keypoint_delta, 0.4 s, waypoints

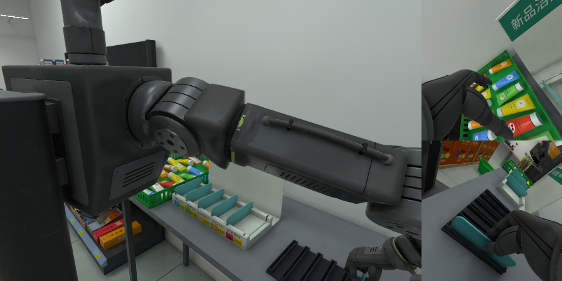R 363 485 433, 0 100 0, -72 0 70, 1, tips 13 31 105, 21 45 106, 5 45 106, -9 34 55, -18 33 50. L -154 322 982, -3 100 -1, -53 -2 -85, 81, tips 13 11 103, 20 -89 104, 5 -89 105, -9 -33 56, -18 -32 50. Base. Camera 535, 0 28 96, 100 -1 0

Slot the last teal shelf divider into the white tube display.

R500495499496501504502501497t501510496i498495498m500497498r500500498l500500498 L500500500t500500500i500500500m500500500r500500500l500500500 B500500500
